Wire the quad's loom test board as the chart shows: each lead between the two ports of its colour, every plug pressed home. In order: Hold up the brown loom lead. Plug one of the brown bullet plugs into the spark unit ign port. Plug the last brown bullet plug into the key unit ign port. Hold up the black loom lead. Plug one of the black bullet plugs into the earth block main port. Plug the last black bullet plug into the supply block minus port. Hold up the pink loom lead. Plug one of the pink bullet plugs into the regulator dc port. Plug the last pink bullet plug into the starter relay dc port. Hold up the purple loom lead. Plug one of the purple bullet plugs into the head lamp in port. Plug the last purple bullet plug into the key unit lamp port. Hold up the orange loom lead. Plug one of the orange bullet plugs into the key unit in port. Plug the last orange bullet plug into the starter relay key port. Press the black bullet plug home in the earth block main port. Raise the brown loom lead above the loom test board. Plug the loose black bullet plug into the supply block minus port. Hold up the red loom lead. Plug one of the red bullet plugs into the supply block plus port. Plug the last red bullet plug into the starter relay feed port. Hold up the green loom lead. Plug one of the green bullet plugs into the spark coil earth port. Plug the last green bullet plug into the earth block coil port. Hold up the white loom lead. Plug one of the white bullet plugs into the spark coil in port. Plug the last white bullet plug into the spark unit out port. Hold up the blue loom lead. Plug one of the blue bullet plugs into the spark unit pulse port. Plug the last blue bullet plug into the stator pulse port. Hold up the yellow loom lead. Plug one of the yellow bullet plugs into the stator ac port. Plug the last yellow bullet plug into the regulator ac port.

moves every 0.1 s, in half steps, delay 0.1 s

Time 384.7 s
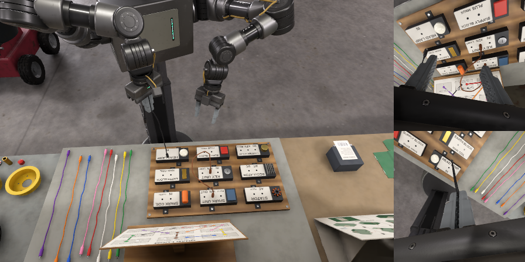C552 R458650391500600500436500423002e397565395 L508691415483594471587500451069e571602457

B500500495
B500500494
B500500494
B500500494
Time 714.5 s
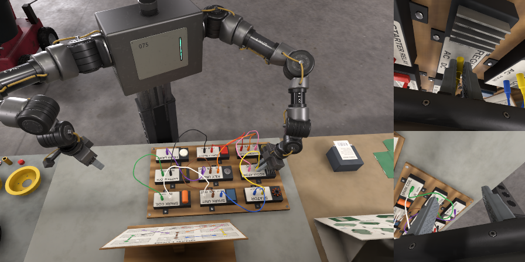C552 R406689362513598517420500560069e339611360 L569744385450586492515500401010e597641439

L500504500
L500496500
L500494500
hold
hold
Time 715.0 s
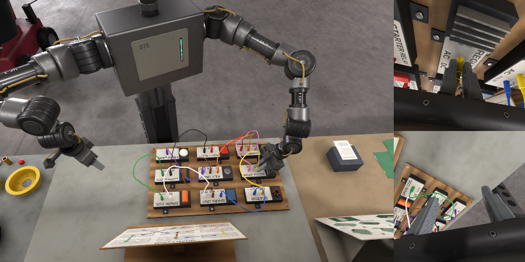C552 R407689362513598517420500560069e339611360 L569744385450586493515500401010e597641439

L500496500500500500513
L500500500
hold
L502498501
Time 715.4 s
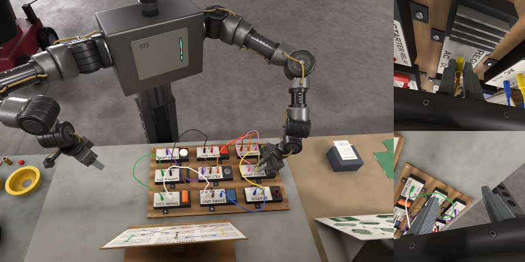C552 R407689362513598517420500560069e339611360 L569744385450586493515500401023e597641439

L509484503
L520464505
L526442505
L526422505
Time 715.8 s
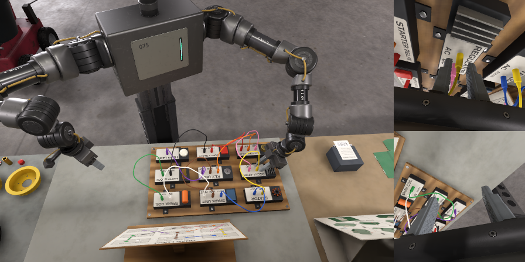C552 R407689362513598517420500560069e339611360 L572737385450587492515500401023e599636441

L516400503e520428522
L508384503e519418525
L504374501e514412526
L510374501501500498540
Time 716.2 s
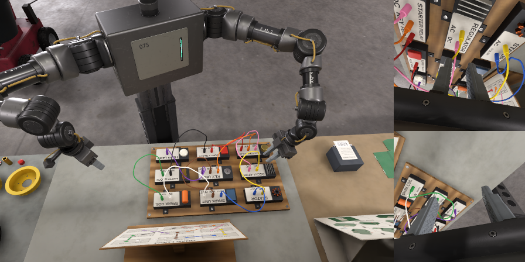C552 R407689362513598517420500560069e339611360 L575715386451587492515500401023e603620447

L535382501503500492540
L564398503503502486540e496434511
L585422504504502482535e493452502
L590448503505500480500e492474493
